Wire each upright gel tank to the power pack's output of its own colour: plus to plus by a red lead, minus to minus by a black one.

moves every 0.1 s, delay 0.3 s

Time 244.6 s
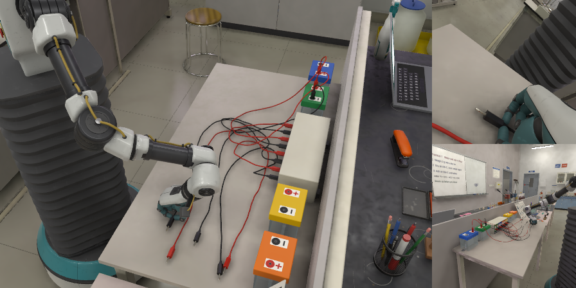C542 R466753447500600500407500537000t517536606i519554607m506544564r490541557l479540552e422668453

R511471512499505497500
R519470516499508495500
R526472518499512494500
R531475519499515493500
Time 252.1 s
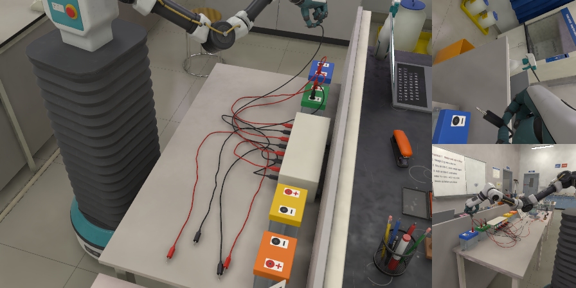C542 R595683618537587467575493566000t517536606i519554608m506544566r490541560l479540554e499669573

hold
R498500500
R498507500e501508500
R498516500e501517500
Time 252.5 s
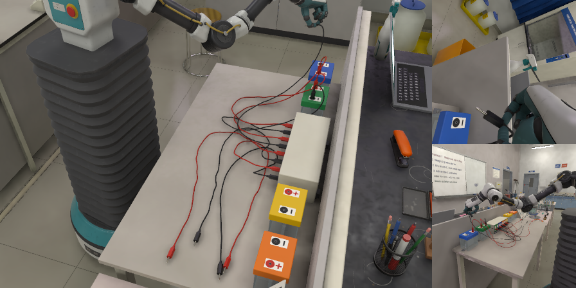C542 R595683619537587467575493566000t517536606i519554608m506544566r490541560l479540554e499669573

R499525500e502525499
R499527500e502526499
R499524500e502525498
R498521499e502523498
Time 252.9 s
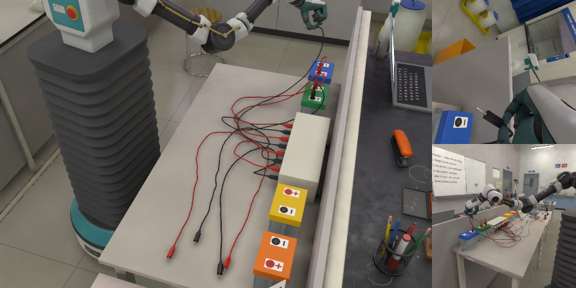C542 R594687618537587467575493566000t517536606i519554608m506544566r490541560l479540554e499672573

R498518500e503521498
R498517500e503521498
R499511499e505519498
R499503499
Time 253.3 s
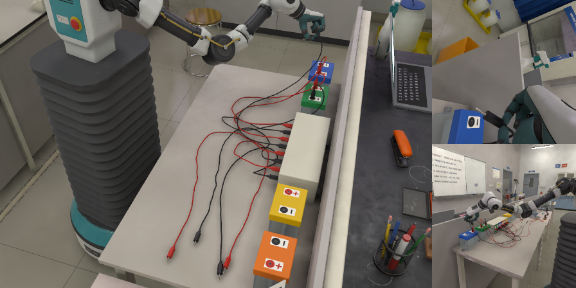C542 R595698619537587467575493566000t517536606i519554608m506544566r490541560l479540554e499682572

hold
hold
hold
hold
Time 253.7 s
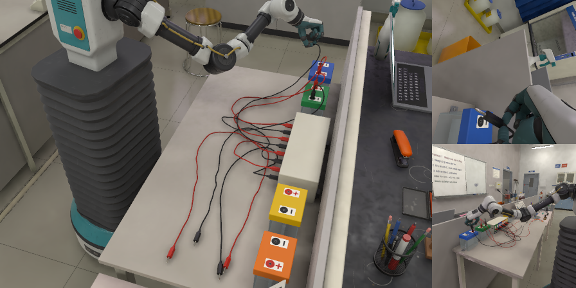C542 R595704618537587467575493566000t517536606i519554608m506544566r490541560l479540554e500690571

hold
R500499500499500498500
R502500500498499496500
R504501500495499493500
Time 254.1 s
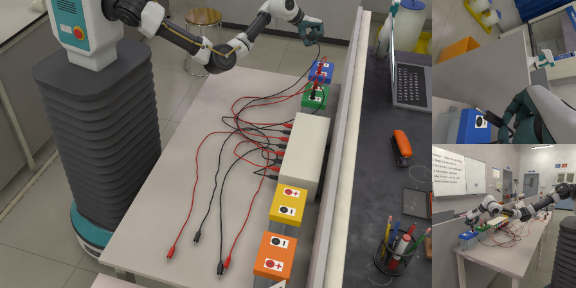C542 R595703618537587467575493566000t517536606i519554608m506544566r490541560l479540554e500689571

R507501500493499490500
R509501500491498486500
R510502500490498484500
R509501499488498484500
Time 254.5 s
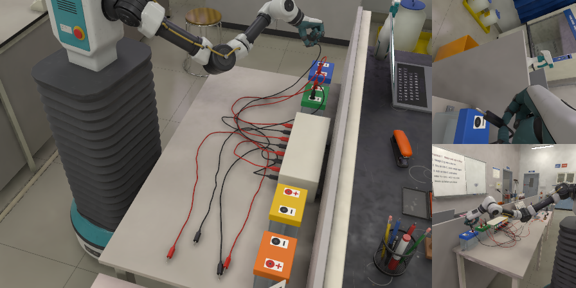C542 R596704618541584465574491567000t517536606i519554608m506544566r490541560l479540554e500690572

R508500499488498484500
R507498499487498484500
R505497499488498484500t501503499i501497499m500500501l500500501
R504495499487498485500
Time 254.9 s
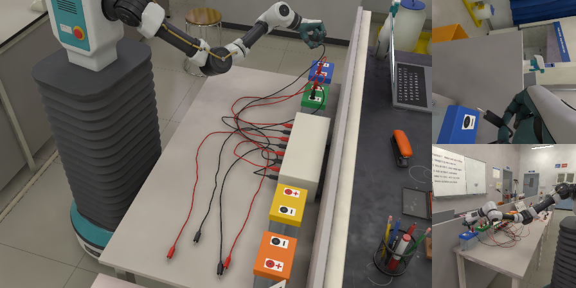C542 R601704618557569456570486570000t517536606i519554608m506544566r490541560l479540554e496694575

R503496498487497485500
R503496498487497485500
R502497498487497485500
R501497499487497486500
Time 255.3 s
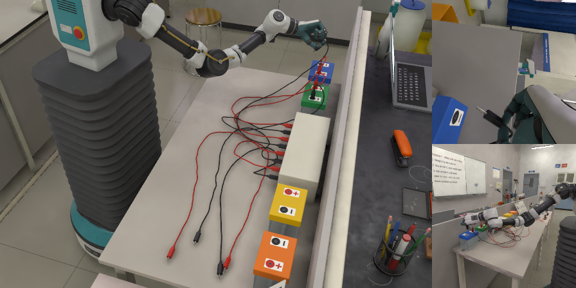C542 R604703618571547448565484574000t517536606i519554608m506543567r490541560l478540554e493697577

R501498499487496486500
R501502498488496487500
R501506497490497489500
R500509497493498493500
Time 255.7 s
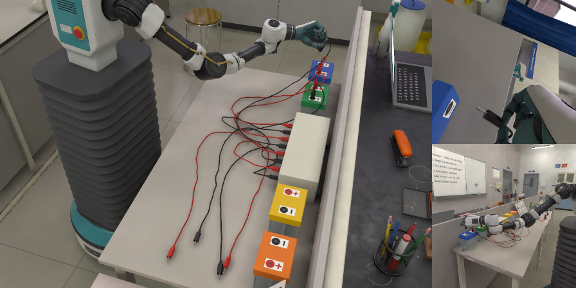C542 R606701617580523445559486580000t518536606i519554609m506544567r490541560l478540555e492699575

R499510498496498495500
R499509499
R498507499499499499500
R498503500
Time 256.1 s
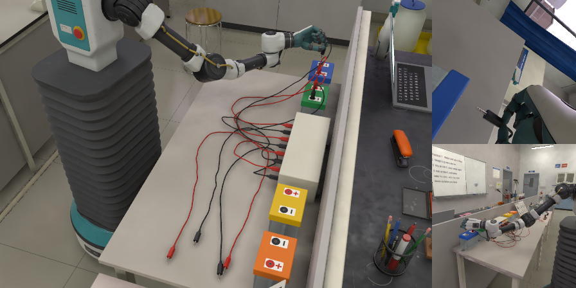C542 R607703617584503446554489584000t518536606i519554609m506544567r490541560l478540555e492699573

R498500500
hold
hold
hold
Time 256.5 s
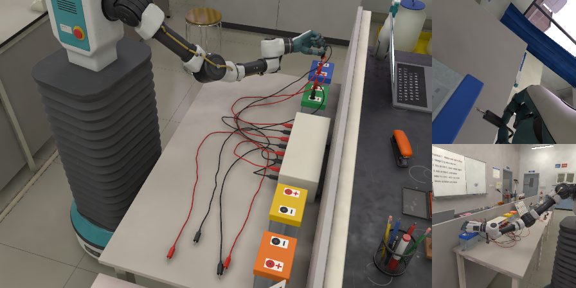C542 R607707616585500448552489585000t518536606i519554609m506544567r490541560l478540555e491700573

hold
hold
R498496499
hold
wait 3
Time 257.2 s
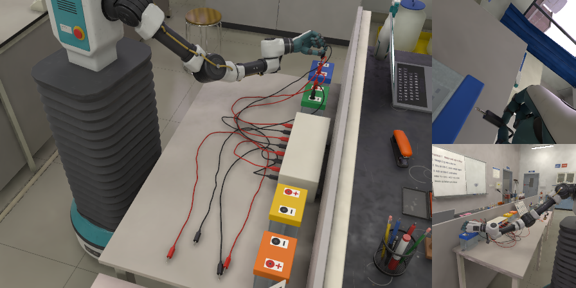C542 R607707616585500448552489585000t518536606i519554609m506544567r490541560l478540555e491700573

R498499501499500499500
R497501501497500498500
R497503501496500497500
R498504500496500497500
R498504500
R498504500
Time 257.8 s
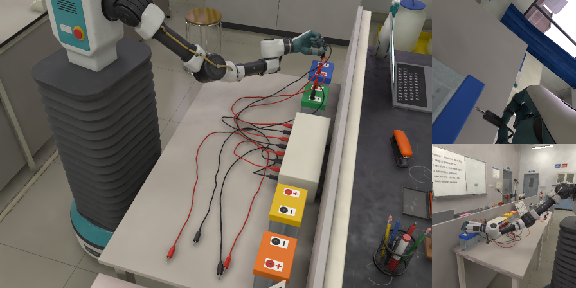C542 R607707617585498448552490585000t518536606i519554609m506544567r490541560l478540555e491700573

R498503500
R498503499
hold
hold
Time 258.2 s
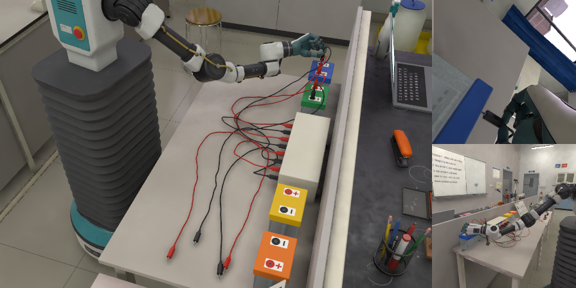C542 R607709617585494448552492585000t518536606i519554609m506544567r490541560l478540555e491700574

Ri500496498
R499499500t501504498i500495497l500500499
Rm500501499r500501499
Rt501505498i501494497m500501498r500501498l500501498
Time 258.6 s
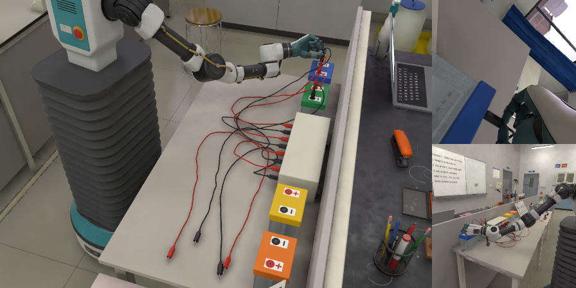C542 R607710617585494448552492585000t517536606i519554609m506544567r490541560l478540555e491700574

R498500500t502508496i502492495
R498502500t502512494i502489493m500500498
R497505500t502513493i502488492r499501498l501500499
R497508500i501487492m500500498
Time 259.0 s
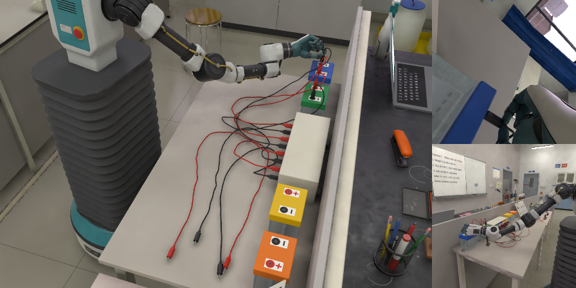C542 R607711617585494448552492585000t517536606i519554608m506544566r490542559l478541553e491700574

R497510500l500500499
R497510500m500501499
R497512500
R497513499
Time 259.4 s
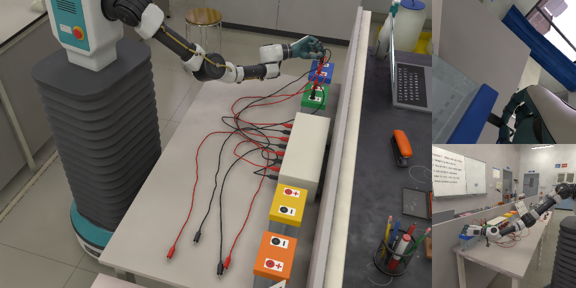C542 R607712617585494448552492585000t516538605i520554608m506544564r490543557l479541552e491700575

R498513499
hold
R498510500
hold
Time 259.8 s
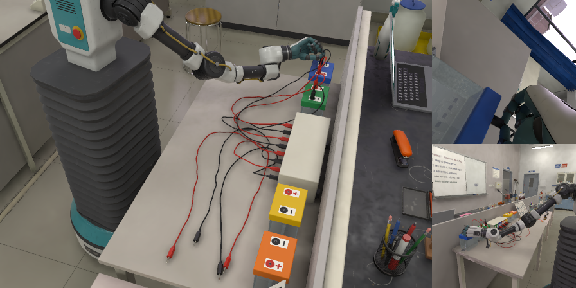C542 R607714617585494448552491585000t515538606i520554609m506545563r489543556l478541551e491699576

hold
R498506500
R498502499
R498498499
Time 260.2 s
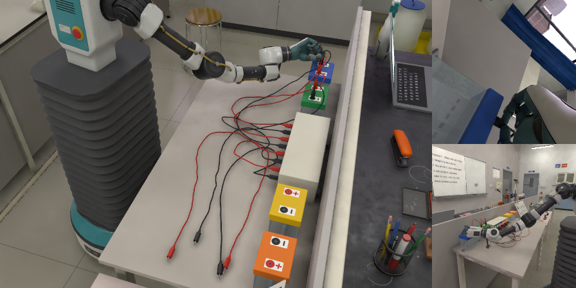C542 R607714617585493448552490585000t515539606i519554609m506545563r489543556l478541551e492699576

R498495499
R498494500
hold
Rt502510495i501488493r500500499l500501499
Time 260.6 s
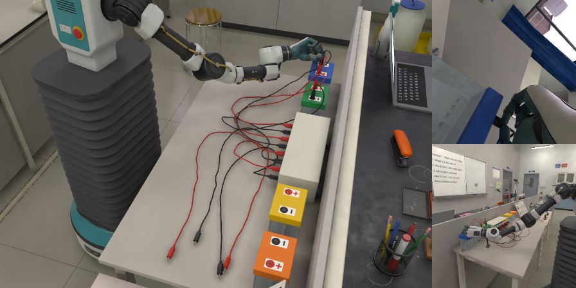C542 R607714617585494448552491585000t516538606i520554609m506545563r489543556l478541551e491700575

Rt502511494i502488492
Rt502512493i502487491
R498497499t501510494i501490492r500500501l501499501
R498498500t501501499i500501497m500500503r500499504
R497498500t500491500i498514499m500499507r500498509l501497505
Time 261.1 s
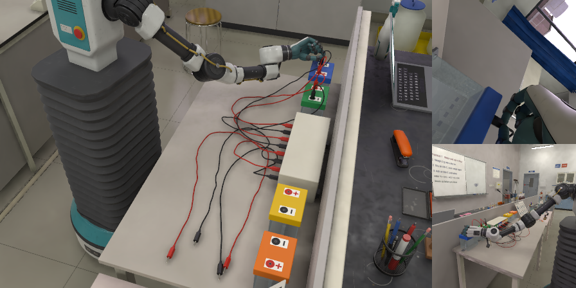C542 R607714617585494448552492585000t517538606i520553609m506545563r490543556l478542551e491700575

R495498502t499487500i498518500m500497509r500499506l501498507
R491498503t499486501i497515501m500499508r500500502l501499506
R487497506i499507500r500500502
R481496506498499502500r500499503l500500502
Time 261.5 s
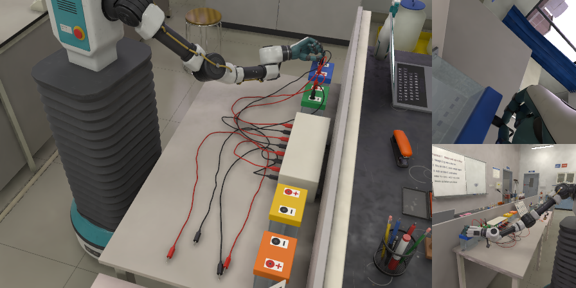C542 R607713617585494448552492585000t517536605i519557607m506545566r490541560l478540553e491700575

R475495505496497503500
R471497501494495505500
R469499497493492507500
R469498495491490510500
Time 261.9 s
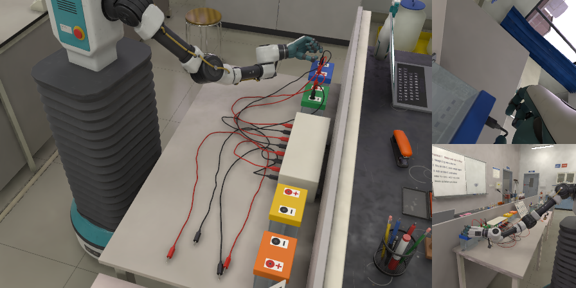C542 R602713619585494448551493585020t517523606i517572608m506544574r490541565l479539559e489702574

R469496495490489511500
R471492499490489512500
R474490502490490513500
R478487506490491514500
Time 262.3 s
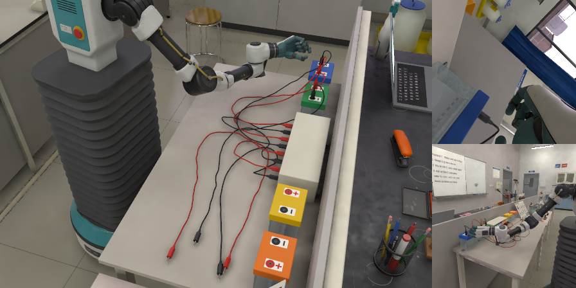C542 R591713619591498457543506590020t517522606i517572608m506544574r490540566l478539560e483707561

R482486509489492515500
R487484511489493515500
R491481512489494516500
R494479512490494516500
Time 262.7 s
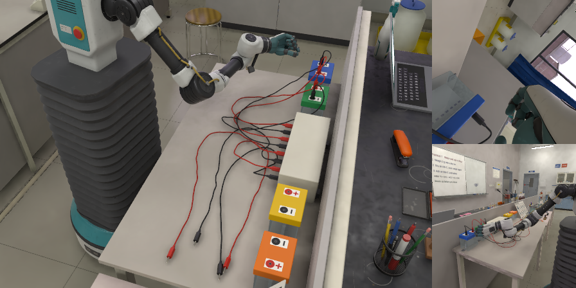C542 R581711620595509470527524593020t517522606i517572608m506544574r490540566l478539560e482705550

R496476512490494516500
R496473511490494516500
R496468510490494516500
R496467508491494515500
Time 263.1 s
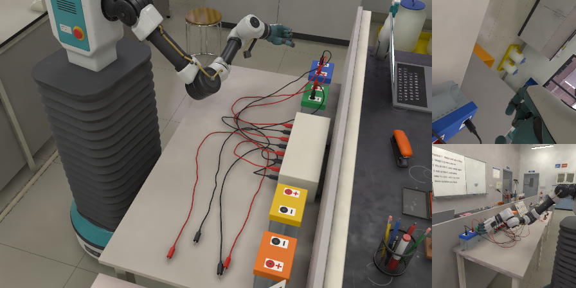C542 R577705624594525476511542590020t517522606i517572608m506544574r490540566l478539560e488701553

R496469506492494514500
R496474503494495511500
R497479502496496508500
R497487500498498505500
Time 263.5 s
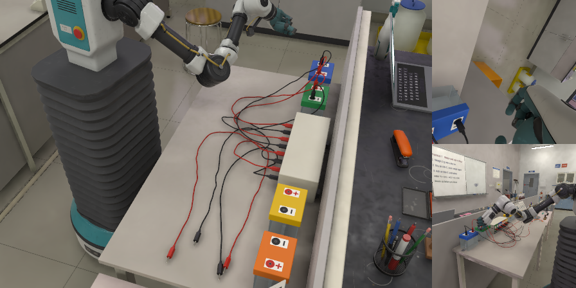C542 R576694628589541480494555583021t517522606i517572608m506544574r490540566l478539560e496694563

R498493500499499502500
hold
hold
hold
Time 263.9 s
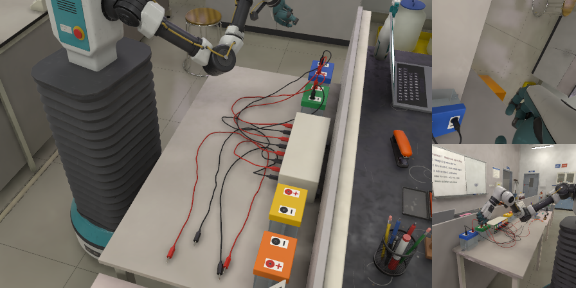C542 R575687630584551482482558579021t517522606i517572608m506544574r490540566l478539560e500689570

hold
hold
R499499501
hold
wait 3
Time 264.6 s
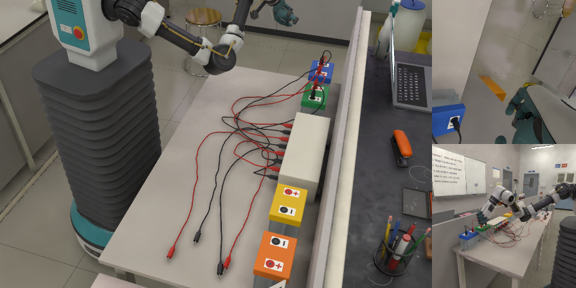C542 R575687630584551482482559579021t517522606i517572608m506544574r490540566l478539560e500689571

B497499500
B491498500
B484497500
B478496500
B472494500
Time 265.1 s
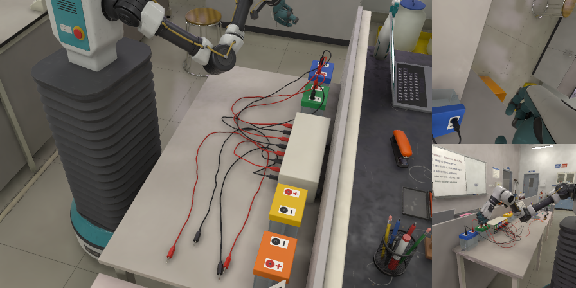C542 R575687630584551482482559579021t517522606i517572608m506544574r490540566l478539560e500689571

B465492500
B460491500
B455490500
B449489499
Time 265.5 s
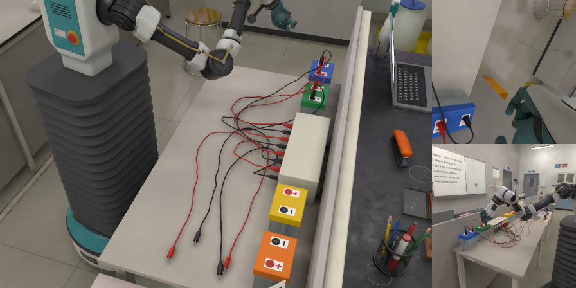C542 R572687620584551482482559579021t517522606i517572608m506544574r490540566l478539560e497689562

B445489499
B441488500
B437487500
B433485500
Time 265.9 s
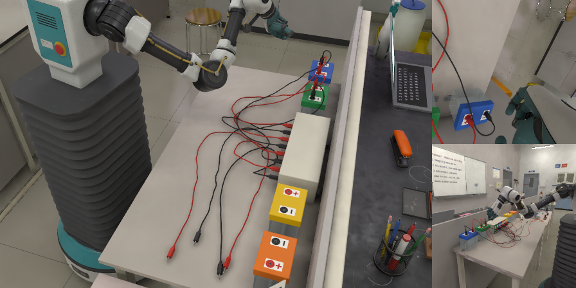C542 R566687601584551482482559579021t517522606i517572608m506544574r490540566l478539560e492689544

R499498498 B431485499
B429485499
B428485499
B427485500
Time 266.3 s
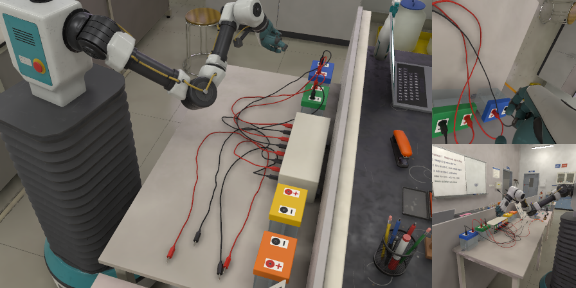C542 R558687576584551482482559579021t517522606i517572608m506544574r490540566l478539560e484689520

B428485500
B428485500
B429484500
B432485500
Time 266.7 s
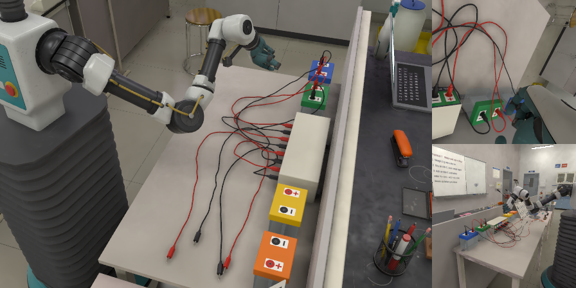C542 R548687546584551482482559579021t517522606i517572608m506544574r490540566l478539560e474689491

B434486499
B436487499
B441487500
B445488500
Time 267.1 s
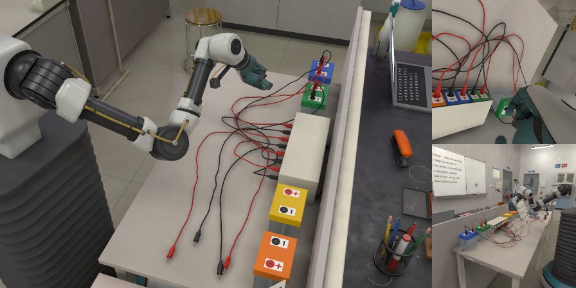C542 R539687518584551482482559579021t517522606i517572608m506544574r490540566l478539560e465689463

B448489500
B453490500
B458491500
B465493499
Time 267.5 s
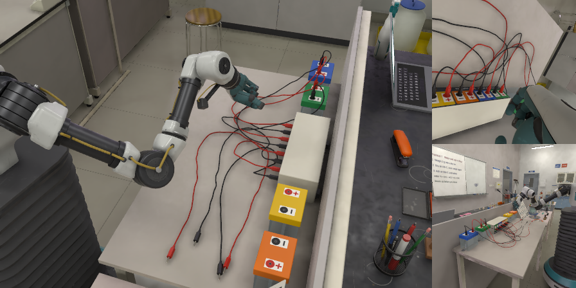C542 R531687494584551482482559579021t517522606i517572608m506544574r490540566l478539560e457689438

B471494499
B477495500
B483496501
B490498500
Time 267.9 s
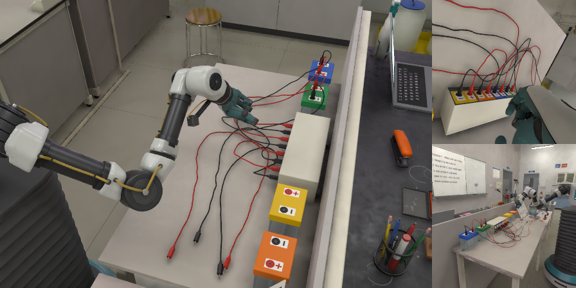C542 R526687477584551482482559579021t517522606i517572608m506544574r490540566l478539560e451689421

hold
hold
hold
hold
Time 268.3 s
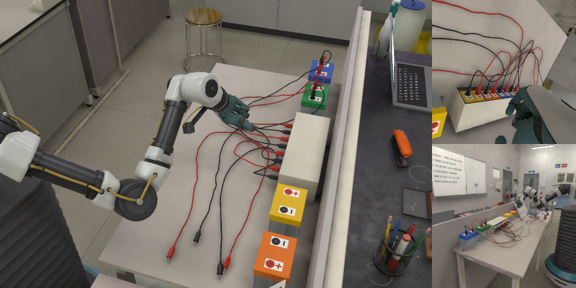C542 R524687471584551482482559579021t517522606i517572608m506544574r490540566l478539560e448689414

hold
hold
R498500498500499501500
R499504497499497503500
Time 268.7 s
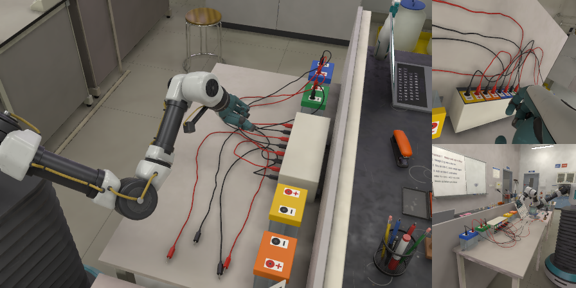C542 R524687472584551481482559579021t517522606i517572608m506544574r490540566l478539560e448689414

R500510494498495507500
R500515491498492510500
R499520487497490512500
R498523484496489513500
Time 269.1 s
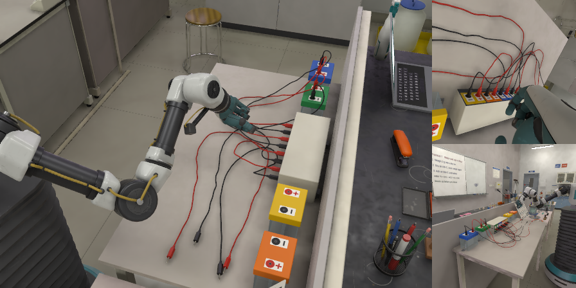C542 R524689472583553483478559578021t517522606i517572608m506544574r490540566l478539560e449689412

R497526481495489515500
R495527478495489515500
R493528474495489515500
R492527472495489515500
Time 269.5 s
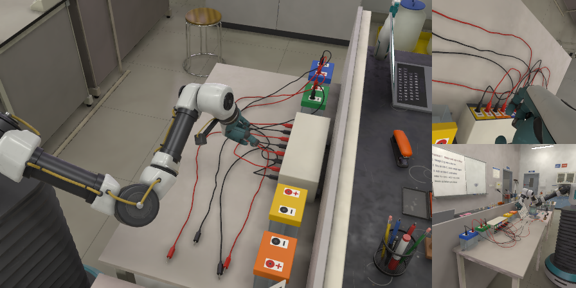C542 R524698467575565491459557571021t517522606i517572608m506544574r490540566l478539560e451684404

R491527469494488515500
R489527467494488515500
R487527465494488514500
R486526463494488514500
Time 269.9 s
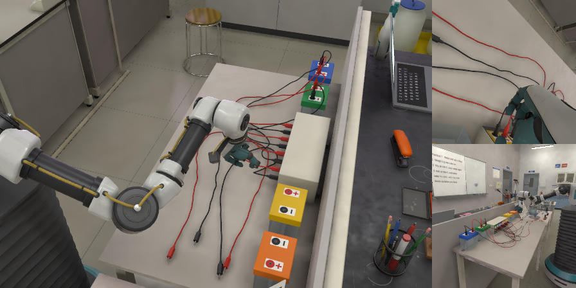C542 R521710457561579496438552559021t517522606i517572608m506544574r490540566l478539560e453678395

R485525461495488514500
R483525459495488515500
R482524457496487515500
R480523458496487514500
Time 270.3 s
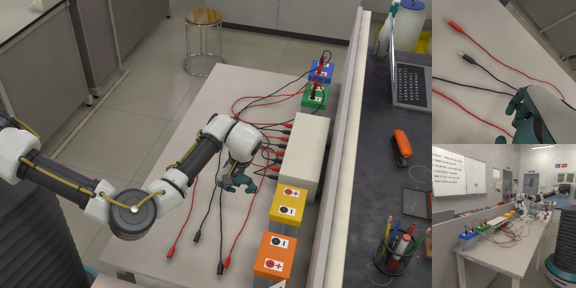C542 R516722443546589498420542543021t517522606i517572608m506544574r490540566l478539560e453674389

R479521456497487514500
R478520456497488514500
R480521459498490513500
R482522466499491511500
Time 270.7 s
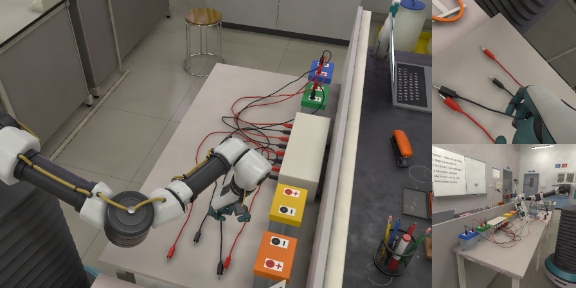C542 R509732426528596499407527525021t517522606i517572608m506544574r490540566l478539560e452671384

R486522477499494508500
R491519486499496505500
R494515494
R497510498
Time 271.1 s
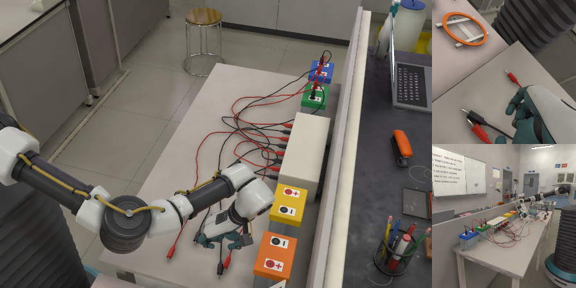C542 R502742411511599500401511511021t517522606i517572608m506544574r490540566l478539560e451671381

hold
hold
hold
hold
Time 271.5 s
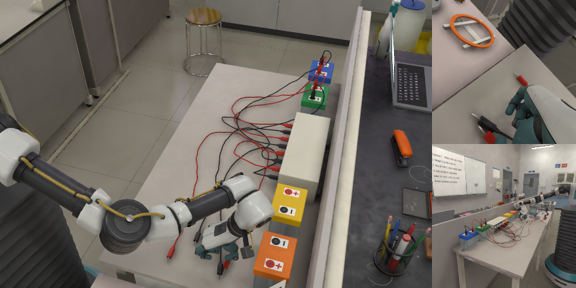C542 R500748408508600500401508509021t517522606i517572608m506544574r490540566l478539560e450677384

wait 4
R498492500t501505500i500495500
R498486500
R498483500i501495500
R498484500i500497500
R498489500t500501500
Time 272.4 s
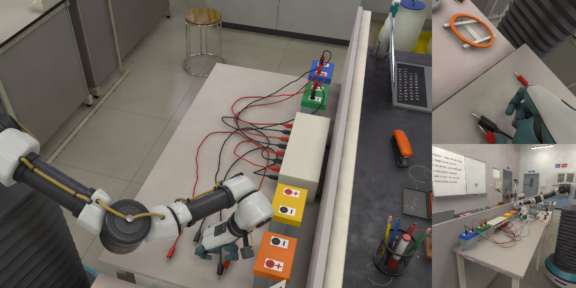C542 R500748408508600500401508509019t517523606i517571608m506544574r490540566l478539560e450677384

Rt500502500
Rt500502499i501495499m500500499r500500499l501500499
Rt500501500i500499500m499500500r501500500l501500500
Rt500503499i500496499m500500499r500500499l500500499
